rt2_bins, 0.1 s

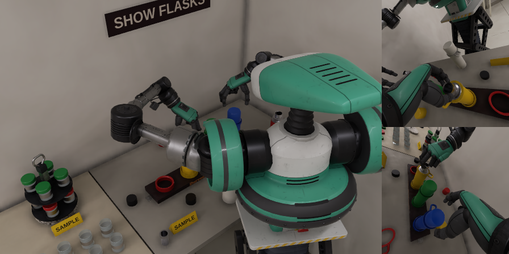R 540 35 272, 0 0 -100, 16 99 0, 77, tips 15 1 124, 24 92 126, 6 93 125, -10 40 66, -22 39 59. L 420 250 221, -5 -1 -100, 48 88 -4, 26, tips 15 -24 124, 24 -65 125, 6 -64 124, -10 -43 56, -22 -42 51. Base. Camera -723 358 1116, 80 -8 -60, -13 -99 -3

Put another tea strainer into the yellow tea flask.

0 128 128 128 128 128 128 51 128 128 128 128 128 128 128 128 128 128 128 128 128 128 128 128 128 128 128 128 127 224 128 133 129 128 126 129 128 127 128 128 128 128 128 128 128 128 128 128
